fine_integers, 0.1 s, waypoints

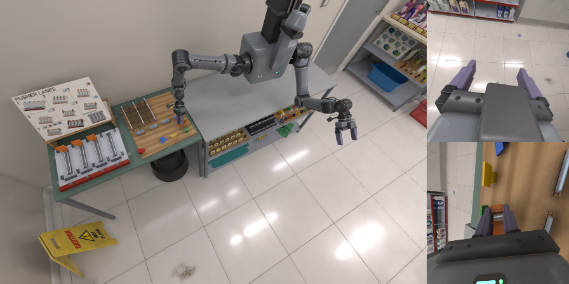R 69 -646 912, 59 -22 -78, -77 -44 -46, 25. L 674 219 1147, 78 0 -62, 0 -100 0, 94. Base. Camera 911 -749 2075, -45 21 -87, 35 94 4
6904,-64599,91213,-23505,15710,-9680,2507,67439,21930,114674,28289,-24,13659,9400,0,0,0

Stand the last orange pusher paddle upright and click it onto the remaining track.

6719,-64070,91283,-21253,17043,-8241,0,67437,21943,114728,28289,-24,13659,9400,-5,26,0
